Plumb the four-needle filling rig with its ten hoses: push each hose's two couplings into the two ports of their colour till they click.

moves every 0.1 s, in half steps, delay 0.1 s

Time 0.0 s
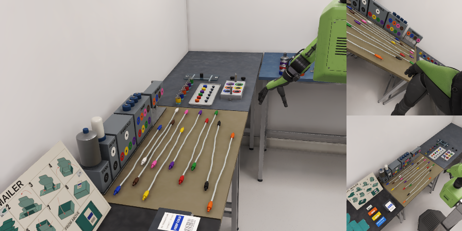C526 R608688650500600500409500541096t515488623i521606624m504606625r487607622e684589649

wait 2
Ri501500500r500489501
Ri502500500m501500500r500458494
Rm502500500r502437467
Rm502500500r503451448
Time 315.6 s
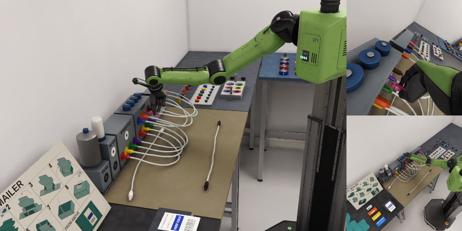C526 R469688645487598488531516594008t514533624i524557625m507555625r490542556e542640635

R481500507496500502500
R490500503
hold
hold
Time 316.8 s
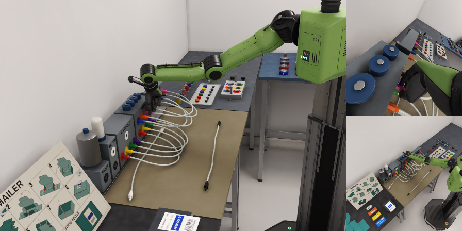C526 R464688646486598483531520593008t514533624i524557626m507555625r490542556e537634633

R484498499498500504500t507541478i495478489m498480488
R474498500497500508500t509550468i494472485m497475484
R466496500497498512500t510550467i493471485m497474483
R462496499495498512500
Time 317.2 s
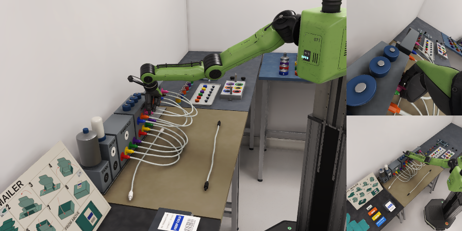C526 R463688646484597482531522592006t512535624i524557626m506555625r489543556e537633632

R462496499497498510500t511550467m498473483
Rt511550466i493469484
hold
hold
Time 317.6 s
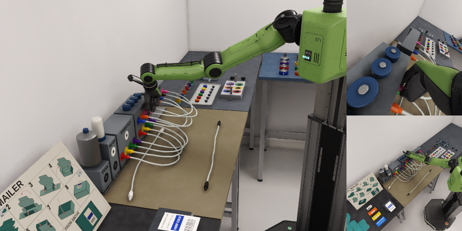C526 R462688646482597481531524592006t512536624i524558626m506556626r489543556e536632632

R486498501500498500500t510546471i494472486m499475485
R500498502502498494500t506527488i497486493m500489493r501498504
R502500502502498494500t503501499i499504498m501505498r501498507
Rt502491501i500509499m501511500r500500507
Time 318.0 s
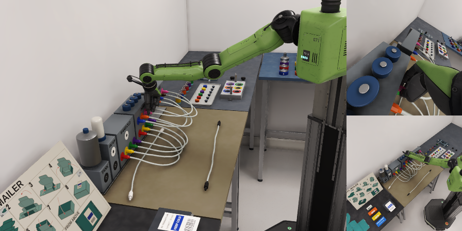C526 R463688646485597482531522592007t513535624i524558626m506556625r490542559e536632632

R500498502500500500500t502490501i500509500m500512501r500499506
R502494504t501490501i500507500m500509501
R503478508502500500500t500497500i500502500m500507500
R509462513506498500500m500506501
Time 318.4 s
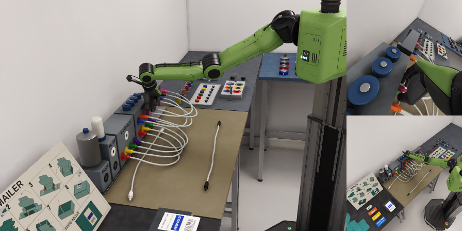C526 R463686646486597482531521593027t515525624i523569625m506566625r490540566e536632632

R517452513514494507500t500501500i500499500m500502500
R526452506519488515500m500498500
R532462500521476519500m500497500
R534474498523466516500
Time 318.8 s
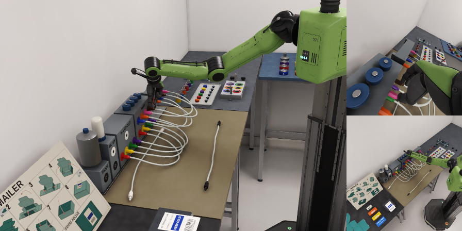C526 R466677649479597492524513596028t515526624i523568625m506569625r490540566e541638639

R530488500522456507500
R520498503520450501500
R512506503520448497500
R508510503520448495500
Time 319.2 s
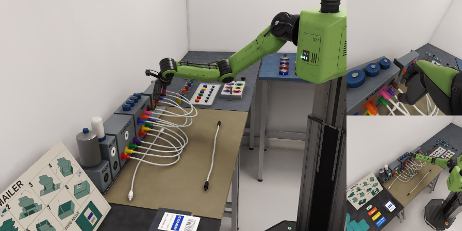C526 R472675650475597499491498600027t515526624i523568625m506568625r490540566e553645651

R508510501522450494500
R510508497523450492500
R515506493523450492500
R517506491523450492500
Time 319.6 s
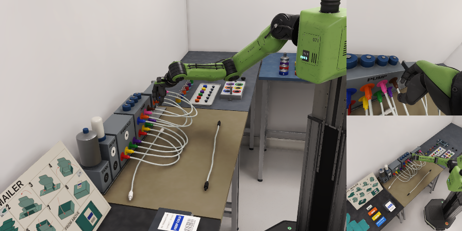C526 R474677650480598507454484587027t515526624i523568625m506568625r490540566e560646659

R519508487523450492500
R519506485523452492500
R517506485519462493500
R511504489514472495500
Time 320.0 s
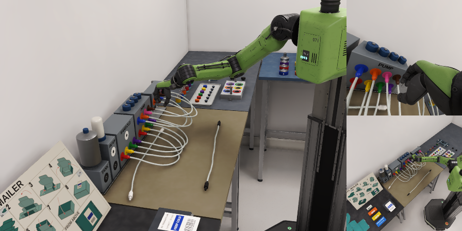C526 R478678648481597517426475562027t515526624i523568625m506568625r490540566e566645667

R505502492
R502502496502496498500
hold
R500500498
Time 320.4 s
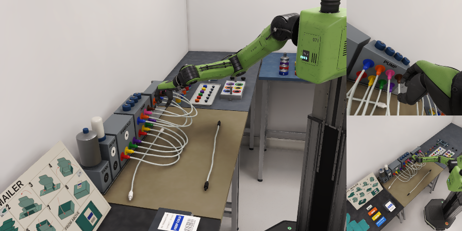C526 R479678647481596520420473554027t515526624i523568625m506568625r490540566e568645669

B500500501
B501500508
B504500521
B507500537
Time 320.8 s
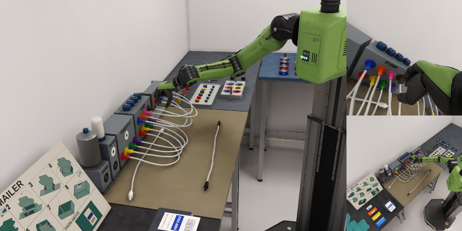C526 R479678645481596519419474553027t515526624i523568625m506568625r490540566e568645668

R496500494 B509500551
B510501562
R500500496500500500500 B512501569
B513501572
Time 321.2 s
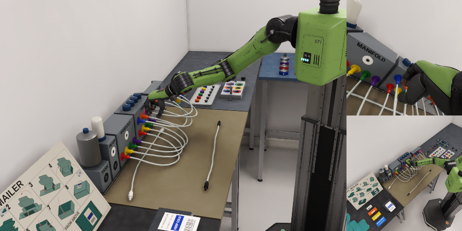C526 R468678615479596516412474539027t515526624i523568625m506568625r490540566e555645654

B513501572
B512501570
B511501563
B509501554
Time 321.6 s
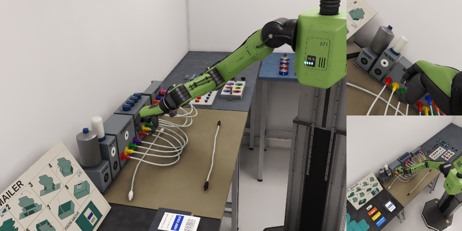C526 R463679574476596511406474520027t515526624i523568625m506568625r490540566e539645630

B507500541
R500498502 B505500527
R500498504 B502500512
R500500504
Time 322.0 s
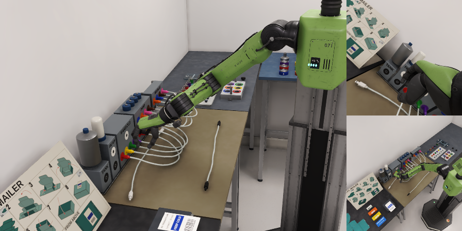C526 R463678552475596509404474510027t515526624i523568625m506568625r490540566e532645614

hold
R502500502
hold
hold
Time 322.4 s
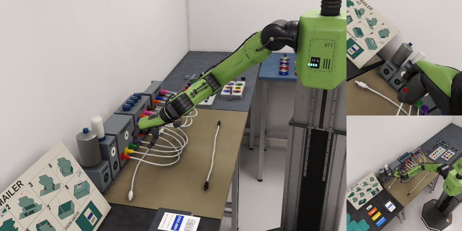C526 R463678553474596509404474510027t515526624i523568625m506568625r490540566e531645614

hold
hold
R488514493498500498500
R475532482496498494500
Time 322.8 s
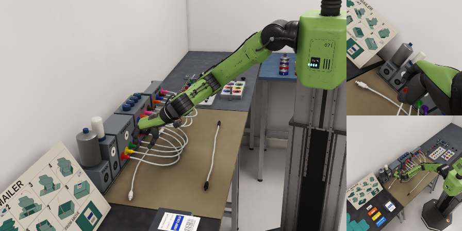C526 R463679553474596508404474510027t515526624i523568625m506568625r490540566e531645614

R462552465493498489500
R457568455491496487500
R463574447491494487500
R473568448491492487500
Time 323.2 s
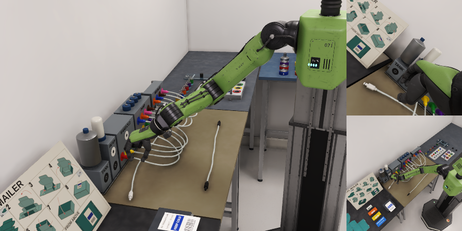C526 R456691545483598503402482509027t515526624i523568625m506568625r490540566e533650604

R485550457493494491500
R494534470496494494500
R497516486498496498500
R500504496
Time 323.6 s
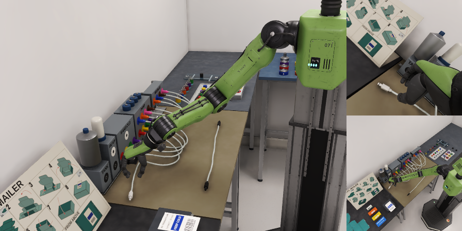C526 R453701536489599499401489505027t515526624i523568625m506568625r490540566e534653591

hold
hold
R500500500
hold
R494512494498500498500t500503500i500499500m500499500
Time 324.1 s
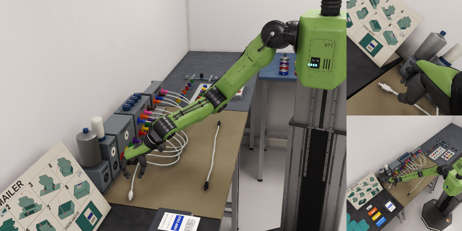C526 R453701536489599498401489504027t515526624i523568625m506568625r490540566e534654591

R483532481496498496500t501509498i500496499m500496499r500500498
R480546473494496494500t500504499i500499499m500498499r499500500
R484550471494494494500t500498500i500500501m500501500r500500501
R489544479t499495501i500501501m500502501r500500501
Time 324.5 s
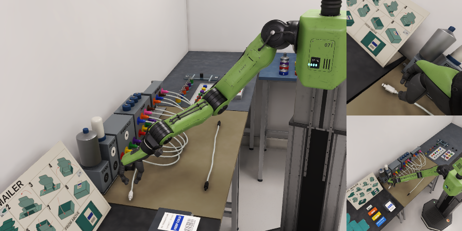C526 R450707533491600496400492503018t516532623i523565624m506565625r490540565e534653585

R497538492496496498500m500501501
R498526500
R500512502
hold
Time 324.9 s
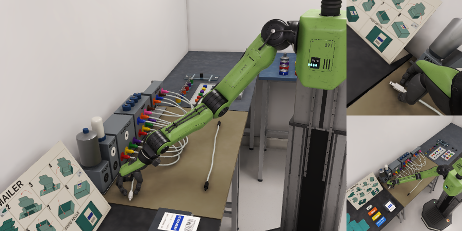C526 R449715530494600493400494501024t515527624i523566626m506567626r490540566e534652578

hold
Rt500505500i500495500m500495500
hold
Rt501505500i500494500m500494500
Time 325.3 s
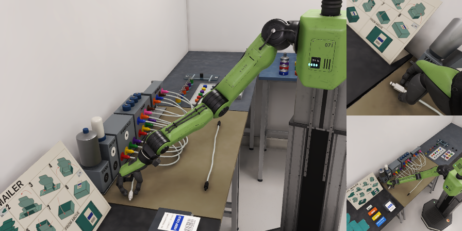C526 R449715530494600493400494501020t514528624i523564626m506564626r490540566e533652578

Rt501505500i500494500m500494500
Ri500494500m500494500
Rt501502500i500498500m500494500
R500506504t500499500m500494500
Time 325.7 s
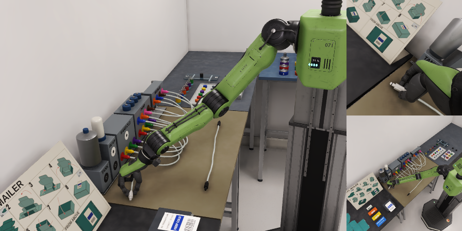C526 R449715530494600493400494501011t515532625i524558626m506557626r490540566e533652578

Rt501506498i499495498m500497498
Rt502516495i499490497m499495496r500500498
Rt503525491i498487495m499491494r500500497
Rt503526490i497486495m499489494r500500497
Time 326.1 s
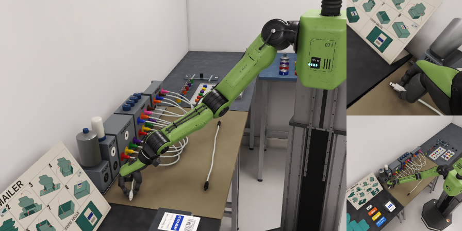C526 R449715530494600493400494501009t515532624i524556626m506555625r490540565e534652578

Rr500500497
Rr500500497
Rr500500497
Rt503525490r500501497
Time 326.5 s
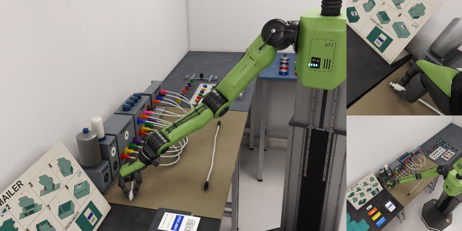C526 R449715530494600493400494501008t515533624i524556626m506555625r490540561e534652578

R506490500502500500500
R519464493504498500500r500501497
R545452481504492502500
R581466465504482502500
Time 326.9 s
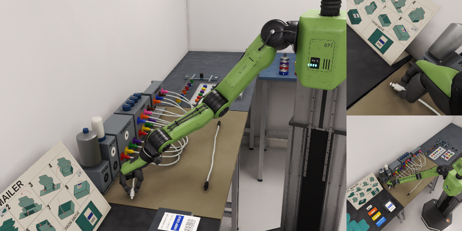C526 R451710528493600494400493499008t514533624i524557626m506555625r490542557e534653580

R607488459504474500500r500501499
R615502458502470498500
R617506462500470498500
R618504470500470496500
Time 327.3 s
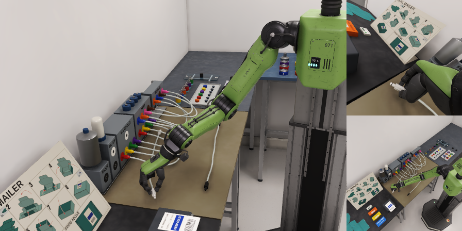C526 R473708521494600495402493480008t514533624i524557626m506555625r490543556e543661588

R620500478500472496500
R615496484498474496500
R597504489496478496500
R567518493496484496500
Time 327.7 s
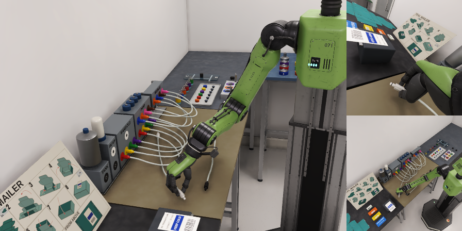C526 R497707517497600493408495462008t514533624i524557626m506555625r490543556e555667595

R538532495498490496500
R516538497
R506532498
R502518500500500498500
